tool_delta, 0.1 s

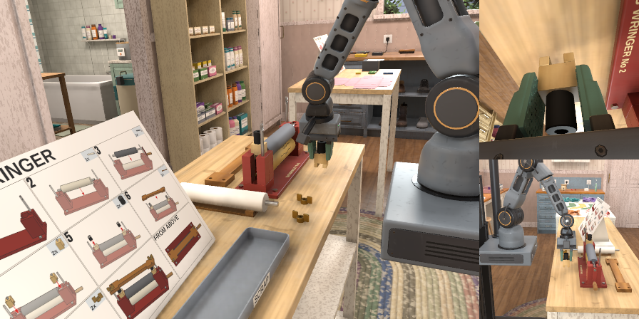R 198 350 995, 8 98 19, -92 0 40, 33. Base. Camera 420, -2 34 94, 100 6 0

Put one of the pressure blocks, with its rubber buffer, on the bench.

R507498523500500500468
